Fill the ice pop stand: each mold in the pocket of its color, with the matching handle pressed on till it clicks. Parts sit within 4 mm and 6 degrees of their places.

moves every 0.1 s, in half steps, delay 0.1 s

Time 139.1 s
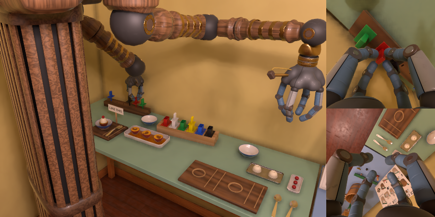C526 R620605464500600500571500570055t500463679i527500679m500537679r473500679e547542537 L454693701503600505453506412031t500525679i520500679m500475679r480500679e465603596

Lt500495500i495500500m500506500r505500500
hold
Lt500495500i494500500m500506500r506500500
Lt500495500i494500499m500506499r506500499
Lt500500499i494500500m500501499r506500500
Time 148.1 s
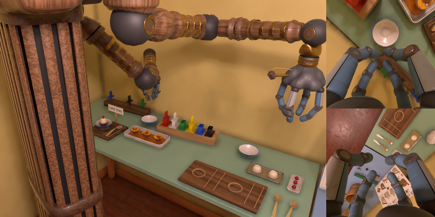C526 R621605463500600500571500570055t500463679i527500679m500537679r473500679e547542537 L480674667502600502455502411030t500525679i520500679m500475679r480500679e480606562

L430500572e485490580
L430502572e484486580
L432502571500502500500e477486581
L431506570501502502500e471486581
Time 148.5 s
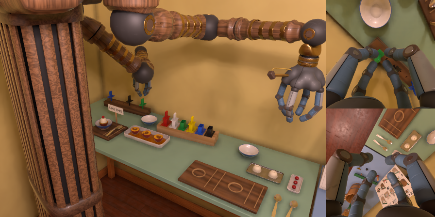C526 R621605464500600500571500570055t500463679i527500679m500537679r473500679e547542537 L464675684501600500454501411030t500525679i520500679m500475679r480500679e476604580

L431508570501502502500e468484578
L433510569e463482578
L438514565e461482573
L444518558503502501500e460484566
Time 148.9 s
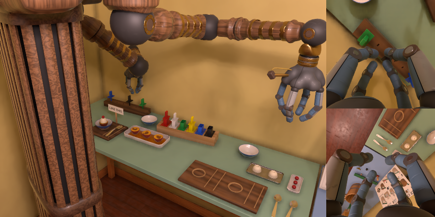C526 R620605464500600500571500570055t500463679i527500679m500537679r473500679e547542537 L450678700501600500453500412030t500525679i520500679m500475679r480500679e467600597

L454520545
L466520533
L481520521
L490518508
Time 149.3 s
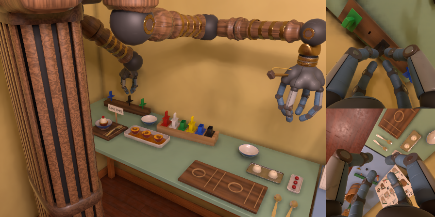C526 R620605464500600500571500570055t500463679i527500679m500537679r473500679e547542537 L442683708500600500452500412030t500525679i520500679m500475679r480500679e460598606

L498510501
L500500496500500500500
L500496496
hold
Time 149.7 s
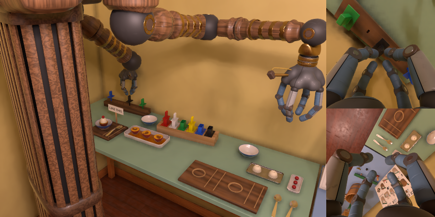C526 R620605464500600500571500570055t500463679i527500679m500537679r473500679e547542537 L441685709500600500452500412030t500525679i520500679m500475679r480500679e459598607

hold
hold
L500498496
L502496495
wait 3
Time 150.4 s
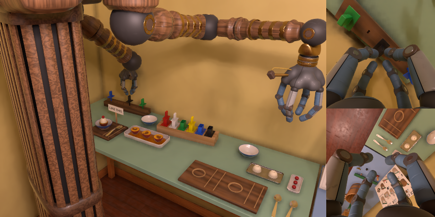C526 R620605464500600500571500570055t500463679i527500679m500537679r473500679e547542537 L442685708500600500452500412030t500525679i520500679m500475679r480500679e460599607

L486488497
L473480498
L461486501
L457496501
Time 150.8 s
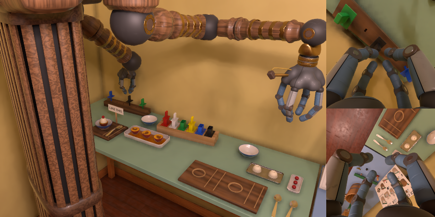C526 R620605464500600500571500570055t500463679i527500679m500537679r473500679e547542537 L437682709500600500452500412030t500525679i520500679m500475679r480500679e458599607

L468508500
L485514500
L497510497
hold
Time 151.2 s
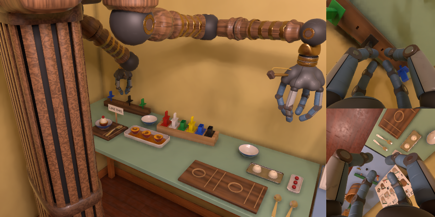C526 R620604464500600500571500570055t500463679i527500679m500537679r473500679e547542537 L432685709500600500452500412030t500525679i520500679m500475679r480500679e456600608

hold
hold
L509486496
L524478496
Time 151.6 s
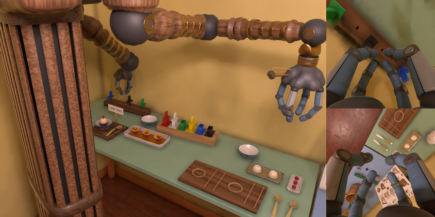C526 R620605464500600500571500570055t500463679i527500679m500537679r473500679e547542537 L433684709500600500452500412030t500525679i520500679m500475679r480500679e456600608

L537484495e521486498
L541496494
L530508494
L515514494
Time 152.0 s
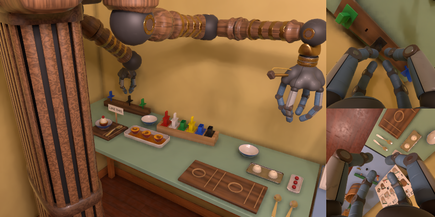C526 R620605464500600500571500570055t500463679i527500679m500537679r473500679e547542537 L441683708500600500452500412030t500525679i520500679m500475679r480500679e460598607

L503510497
hold
hold
hold
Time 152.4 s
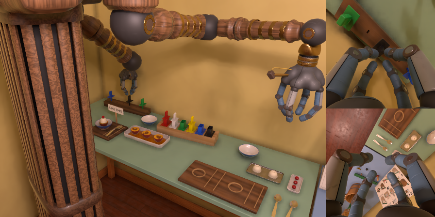C526 R620604464500600500571500570055t500463679i527500679m500537679r473500679e547542537 L441685708500600500452500412030t500525679i520500679m500475679r480500679e460599607

L499516498
L499536498
L498534496
L499522498
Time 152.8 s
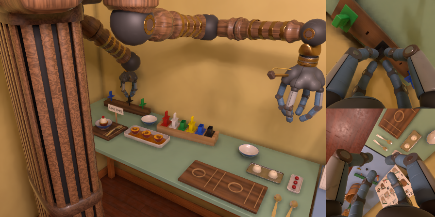C526 R620605464500600500571500570055t500463679i527500679m500537679r473500679e547542537 L441691708500600499452499412030t500525679i520500679m500475679r480500679e457600607

L499510498
hold
L500496496
hold
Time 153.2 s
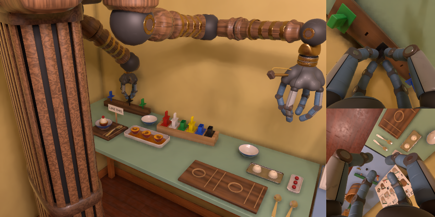C526 R620605464500600500571500570055t500463679i527500679m500537679r473500679e547542537 L441693708500600500452500412030t500525679i520500679m500475679r480500679e457600607

Lt500497500i497500500m500503500r503500500
Lt500495500i495500500m500505500r505500500
Lt500495500i494500500m500505500r506500500
Lt500495500i494500500m500506500r506500500
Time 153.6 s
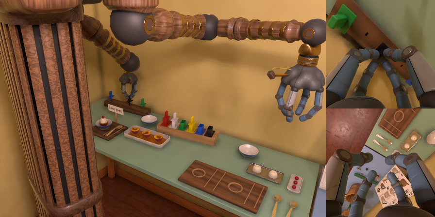C526 R620605464500600500571500570055t500463679i527500679m500537679r473500679e547542537 L441693708500600500452500412022t500521679i516500679m500479679r484500679e457600607

Lt500499500i494500500m500501500r506500500
Lt500498499i497500499m500503499r502500499
Lt500486492i479500487m500521488r520500487
Lt500473483i463500471m500538473r537500471
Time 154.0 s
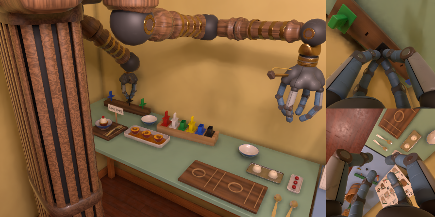C526 R620605464500600500571500570055t500463679i527500679m500537679r473500679e547542537 L442693708500600500452500412019t500519679i513500680m500480679r487500679e457600607

Lt500466475i453500457m500547460r546500458
L499494498i454500458
L498476496m500546462
L498458496
